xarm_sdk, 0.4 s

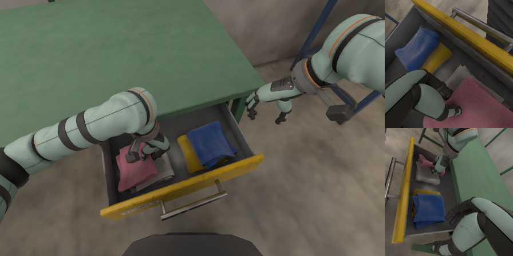R 439 -169 897, -7 -15 -99, 41 90 -17, 43, tips 13 12 104, 18 67 105, 3 67 105. L 396 120 762, -18 50 -85, -28 80 53, 5, tips 12 -25 105, 18 -42 105, 7 -43 106. Base. Head 0 45. Camera 196 -1 1253, 52 0 -86, 0 -100 0
right.set_servo_cartesian([439.4, -169.1, 897.3, -170.2, -0.1, 155.6])
right.set_gripper_position(451)
right.move_thumb(12.5, 11.6, 104.4)
right.move_index(17.8, 67.1, 105.1)
right.move_middle(3.4, 66.7, 105.2)
left.set_servo_cartesian([396.3, 119.8, 762.1, 147.9, -0.1, -160.3])
left.set_gripper_position(57)
left.move_thumb(12.2, -24.9, 105.4)
left.move_index(18.1, -42.5, 105.2)
left.move_middle(7.4, -43.3, 105.8)
base.move(0.0, 0.0, 0.0)
head.move(0.0, 44.9)

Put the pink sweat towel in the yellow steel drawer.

right.set_servo_cartesian([439.4, -168.9, 897.3, -170.2, -0.1, 155.6])
right.set_gripper_position(453)
right.move_thumb(12.4, 12.2, 104.4)
right.move_index(17.9, 67.7, 105.6)
right.move_middle(3.4, 66.6, 104.9)
left.set_servo_cartesian([401.5, 105.0, 756.5, 149.8, 0.0, -160.4])
left.set_gripper_position(0)
left.move_thumb(16.8, -59.6, 89.4)
left.move_index(15.9, -24.0, 95.6)
left.move_middle(4.0, -32.1, 99.7)
base.move(0.1, 0.0, 0.0)
head.move(0.0, 45.1)
